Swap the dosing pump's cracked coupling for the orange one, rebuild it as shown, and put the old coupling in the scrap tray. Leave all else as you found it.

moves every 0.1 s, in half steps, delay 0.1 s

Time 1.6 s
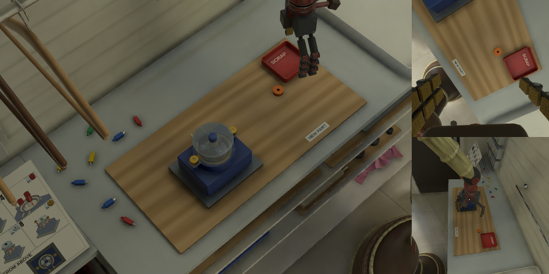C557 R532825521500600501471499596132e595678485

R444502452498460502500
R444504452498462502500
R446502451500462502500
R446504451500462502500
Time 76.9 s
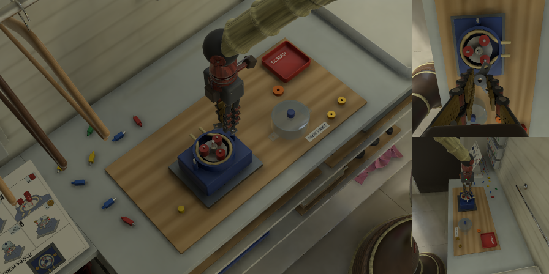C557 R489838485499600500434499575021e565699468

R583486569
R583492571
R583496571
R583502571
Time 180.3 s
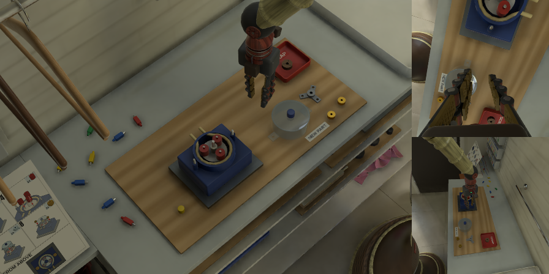C557 R510841505499600500414500550031e576694480

R584520564500516498500
R582524565500516498500
R580534563502516500500
R575542558502514500500
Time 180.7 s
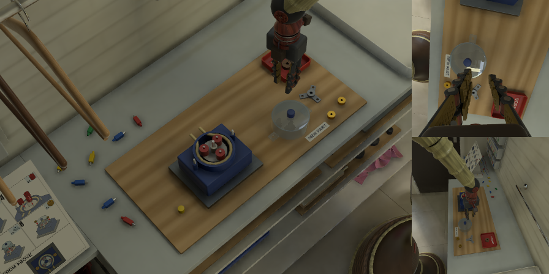C557 R527846519499600499420500560031e583693489

R570554552502514500500
R564566547502516498500
R550576537500516498500
R534580527500514500500
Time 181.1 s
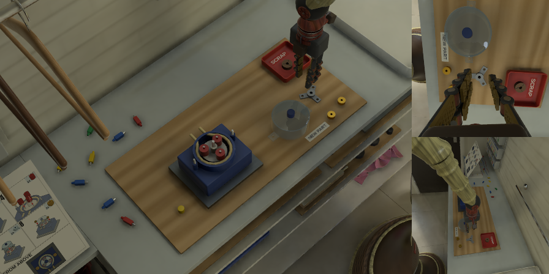C557 R542858531499600500428500569031e586699499

R518570515502510502500
R511552504502508500500
R504526499
hold
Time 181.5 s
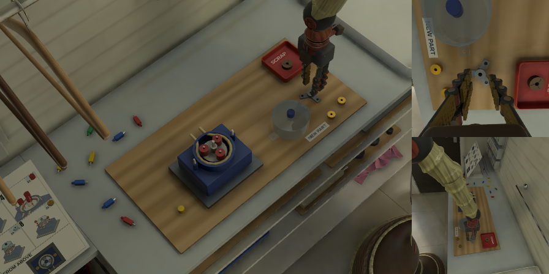C557 R547873535500600499434501575031e583710506

R502496500502500502500
hold
hold
hold
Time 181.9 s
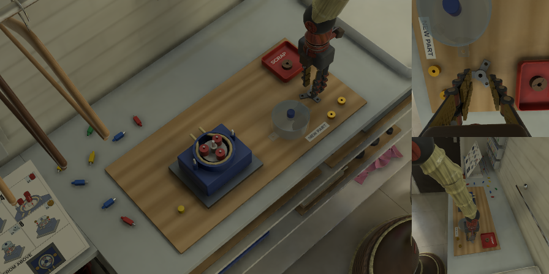C557 R547874535500600500434499575031e582710506

hold
hold
R500498500
hold
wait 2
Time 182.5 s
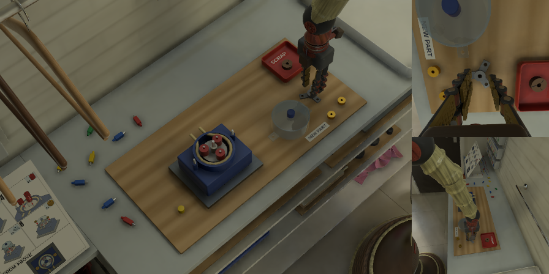C557 R547874535500600500434499575031e582711506

R502506502
R504516501
R504522499
R500520500
R502512500
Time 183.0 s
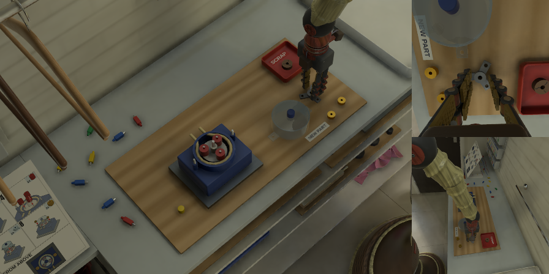C557 R547878535500600500434500575031e581713507

hold
hold
hold
hold
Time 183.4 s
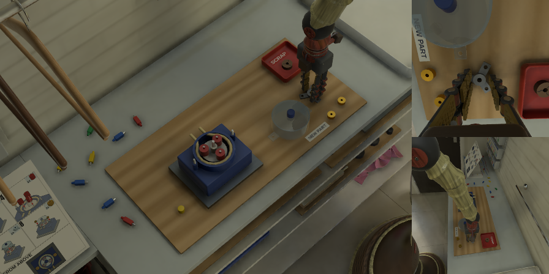C557 R547880535500600500434499575031e580715508

hold
R502496500500500500484
hold
hold
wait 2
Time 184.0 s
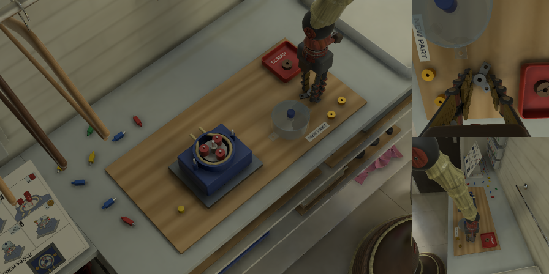C557 R547879535500600500434499575027e580715507

hold
hold
hold
R502498500500500500490
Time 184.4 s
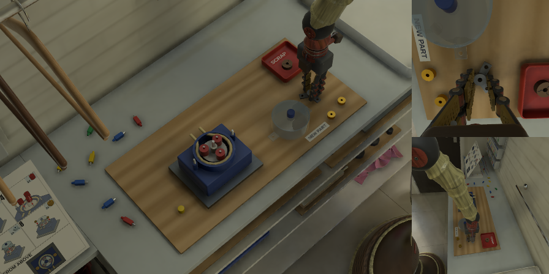C557 R547879535500600500434499575021e580715507

hold
hold
hold
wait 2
R502466500
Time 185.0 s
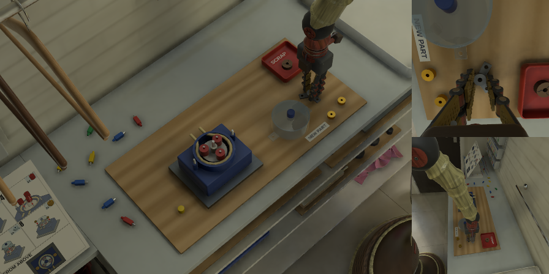C557 R547879535500600500434499575021e580715507

R500432498
R491404491
R483398480
R465398471
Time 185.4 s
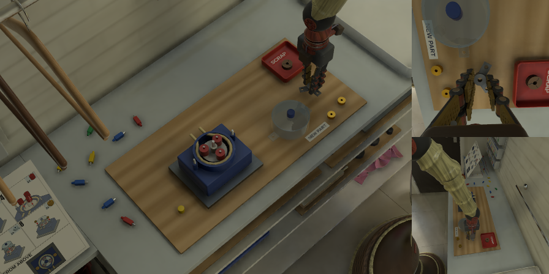C557 R546868534499600501434499575021e584705503

R454408460
R442420450
R433432443
R426444438
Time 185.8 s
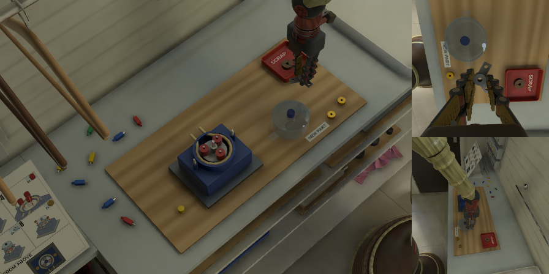C557 R537849526500600501434499575021e586693492

R424454435
R421466431
R419474429
R420480427
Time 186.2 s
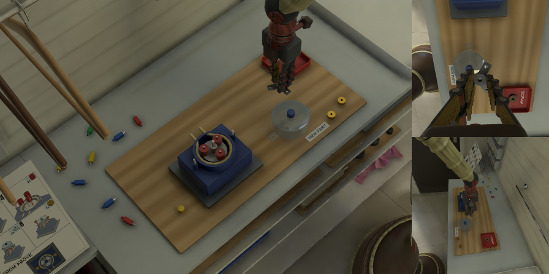C557 R520839512500600501434499575021e582690483

R418486427
R419492429
R419496429
R418500427
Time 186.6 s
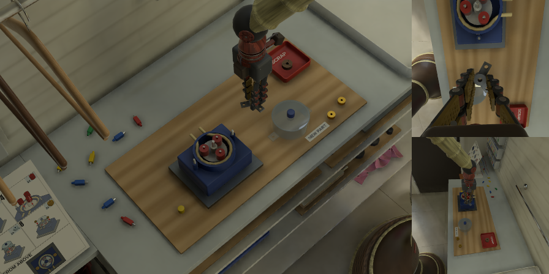C557 R502837496500600501434500575021e574694474

R418504427
R423510433
R432516439
R455524458
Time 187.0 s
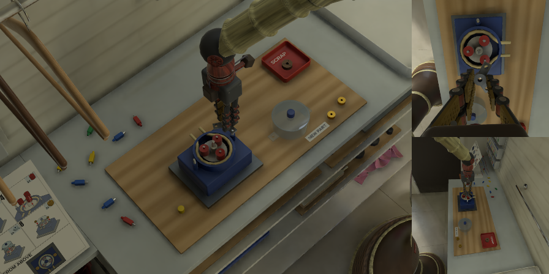C557 R484838481501600500434500575021e564702467

R479528479
R495516497
hold
R504494501
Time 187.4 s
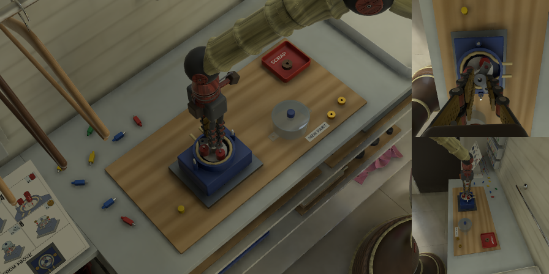C557 R477844475500600500434500575021e559708464

hold
hold
R502498500
R502498500
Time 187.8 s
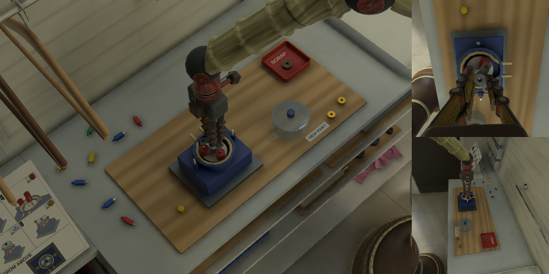C557 R477844475500600500434500575021e559708464

R502502500
R502504500
R504506499
R504506499
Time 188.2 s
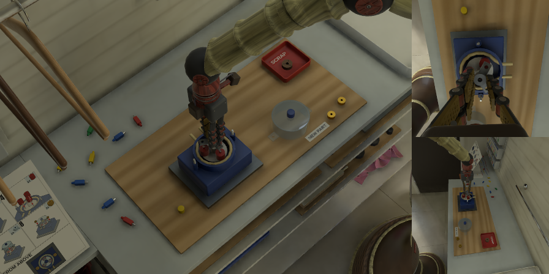C557 R477845475500600500434500575021e558709464

R504496499
hold
hold
hold
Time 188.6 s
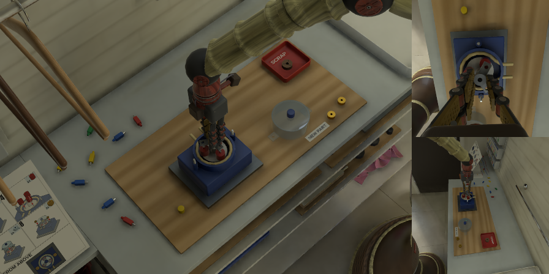C557 R477845475500600500434500575021e558709464

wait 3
R502494502
R502490502
R502494500
R504500499500502500500
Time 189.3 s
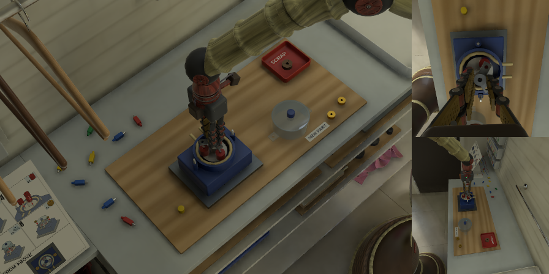C557 R477845475500600500434500575021e558708464

R504506499
R502506500
R502508500
R502496500
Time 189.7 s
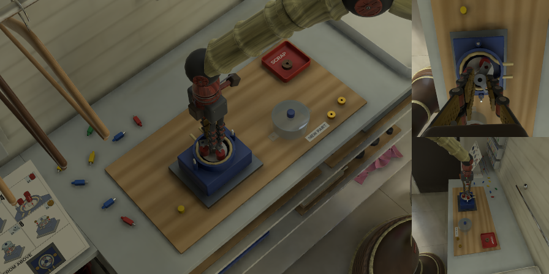C557 R477845475500600500435500576021e558709464

hold
hold
hold
hold
hold
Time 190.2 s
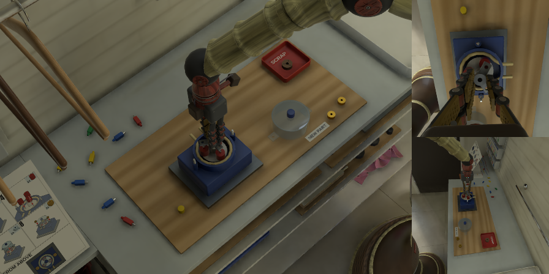C557 R477845475500600500435500576021e558709464

R504498499
R504500499
R504502499
hold
R502502500
R502504500
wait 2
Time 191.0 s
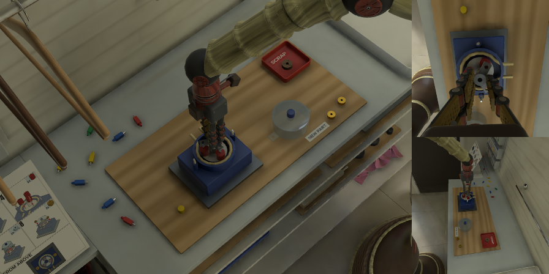C557 R477846475500600500435500576021e558709464

hold
R500496500
R502498502
R502502502
R504506501
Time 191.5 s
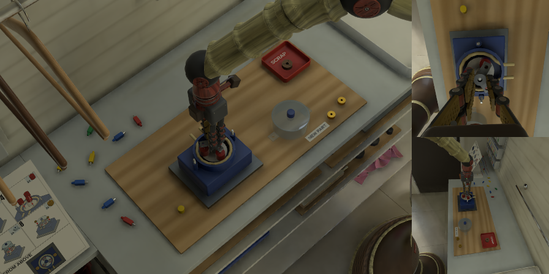C557 R477847475500600500435500576021e557710464

R504506499
R502504500
R502506500
R502506500
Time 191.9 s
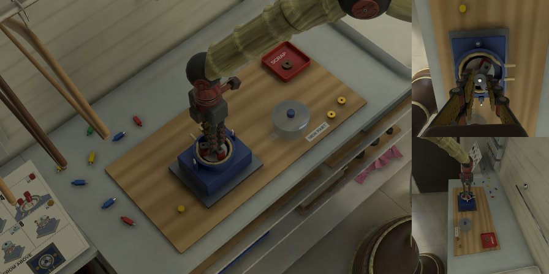C557 R477849475500600500435500576021e557711464

R504506499
R504506499
R504508501
R502506502
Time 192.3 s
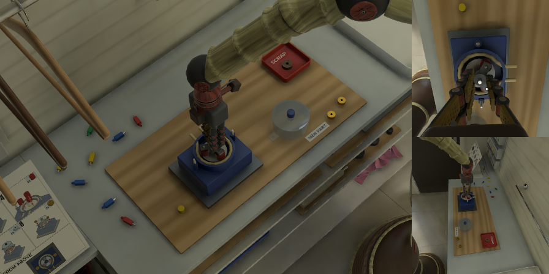C557 R477851475500600500435500576021e556712464

R504510501
hold
hold
hold
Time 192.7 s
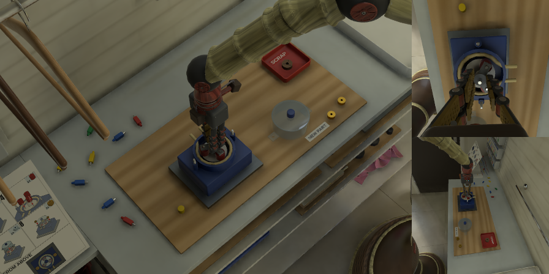C557 R477851475500600500435500576021e556713464

R506510499498500500500
R506508499
hold
R502496500
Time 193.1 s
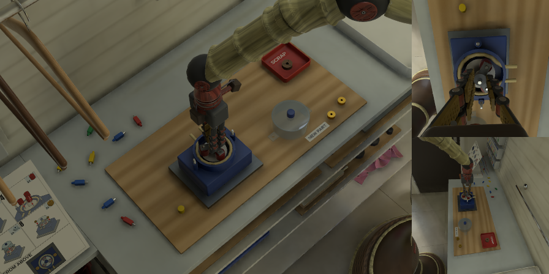C557 R477851475500600499435500576021e556713465

hold
hold
R502496500500500502500
hold
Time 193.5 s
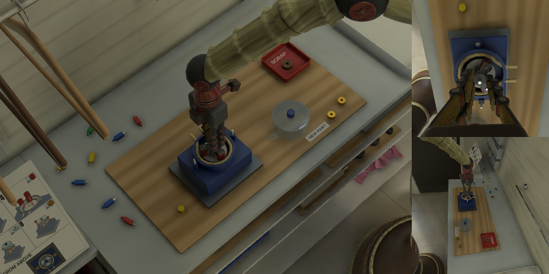C557 R477851475500600499435501576021e556713465

R504496499500500500500
hold
hold
hold
R504496499500500500511
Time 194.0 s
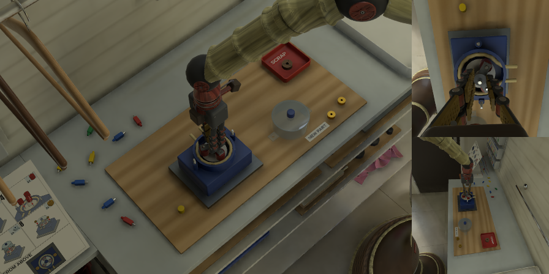C557 R477851475500600499435501576021e556712464

hold
hold
hold
hold
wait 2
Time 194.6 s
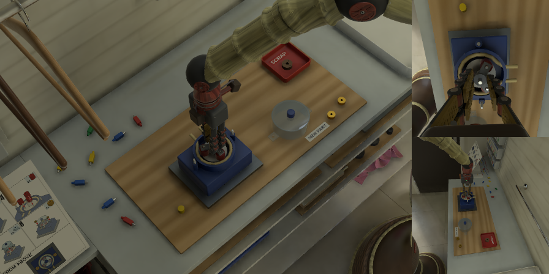C557 R477851475500600499435501576028e556712464

hold
R502496502
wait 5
R504494499
R506494501500500502500
hold
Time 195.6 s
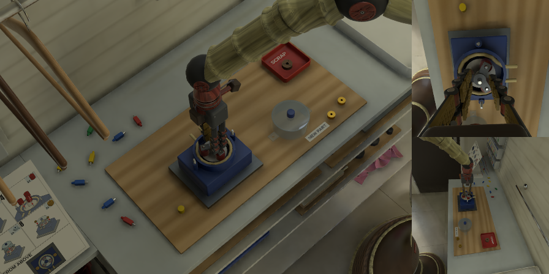C557 R477851475500600499435501576032e556712464

hold
R502496500
R502494500500500500497
R500474498500500500497
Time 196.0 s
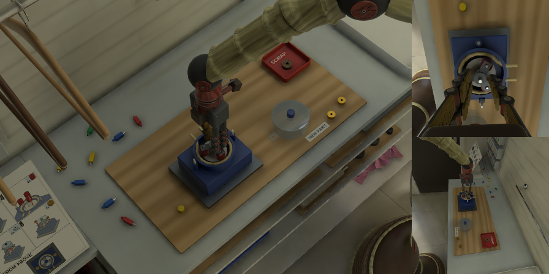C557 R478851475499600499435500576032e557712464

R497448496
R482444472500500500497
R463460441
R448484419
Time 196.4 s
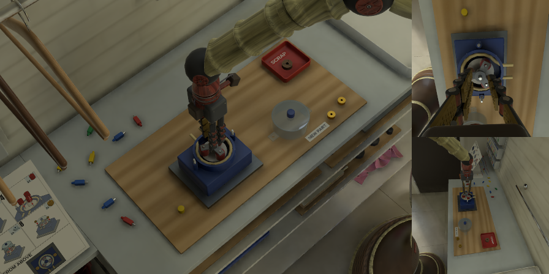C557 R476843473499600499435500576029e558708463

R443506415
R446526421
R453542426
R462560437
